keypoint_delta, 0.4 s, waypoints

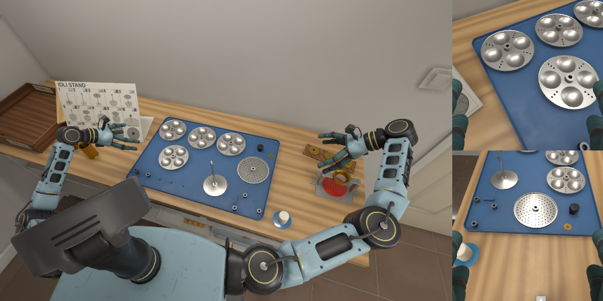R 323 635 454, -73 65 19, 26 0 97, 112, tips 19 -66 131, 19 66 131, -19 66 131, -19 -66 131. L -456 709 618, 58 64 50, 66 0 -75, 112, tips 19 66 131, 19 -66 131, -19 -66 131, -19 66 131. Base. Camera 892, -3 80 60, 100 4 0

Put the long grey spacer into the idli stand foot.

R505502501500500497497500498i500500500m500500500 L505498500498502499498501499 B500519517
